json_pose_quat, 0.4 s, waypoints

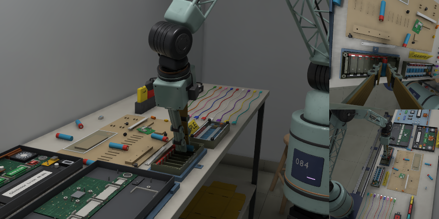R 663 -120 880, -30 -16 -94, -83 -44 34, 17. Base. Camera 1403 696 1299, -61 -74 -28, -78 63 2
{"arm": {"position": [0.663, -0.120, 0.880], "rotation": [0.149, 0.843, -0.510, -0.090], "gripper": 0.017}, "base": [0.000, 0.000, 0.000]}

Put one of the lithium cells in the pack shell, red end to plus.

{"arm": {"position": [0.662, -0.120, 0.875], "rotation": [0.151, 0.842, -0.509, -0.093], "gripper": 0.009}}
